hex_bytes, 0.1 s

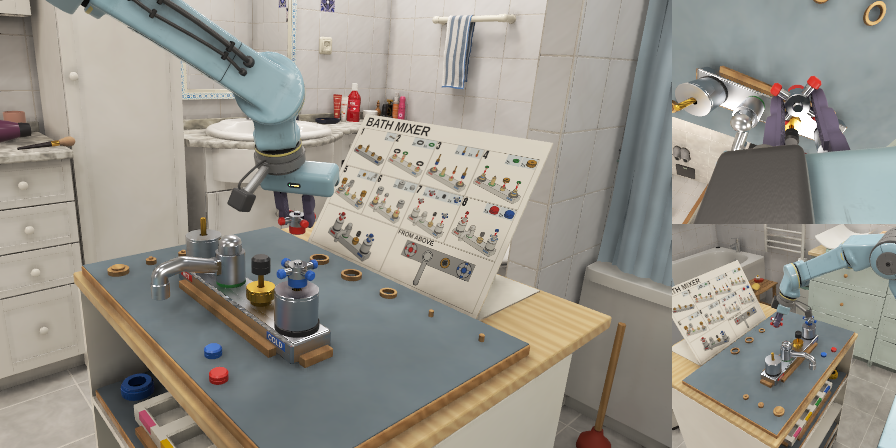R -61 225 739, 10 94 33, 96 0 -28, 27. Base. Camera 1179, 1 30 95, 100 -4 0

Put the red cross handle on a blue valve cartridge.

8216E07DF81F8017A5FEA800800800
